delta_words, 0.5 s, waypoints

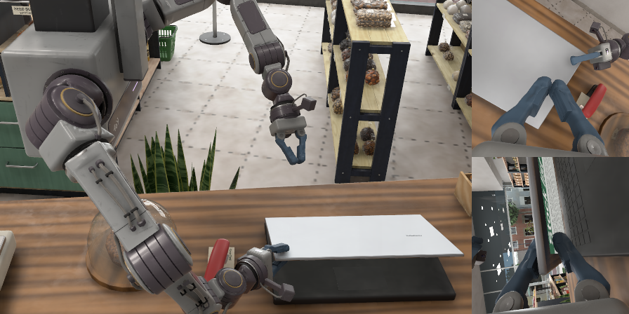R 101 815 851, 66 19 73, 7 95 -31, 6. L 135 669 998, 23 66 -71, -93 -6 -36, 0. Base. Camera 922, 0 55 83, 100 0 0

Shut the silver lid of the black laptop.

R left 5 down 5 tipnear 1 tipleft 1 open 34 L left 1 tipleft 1 B500500500
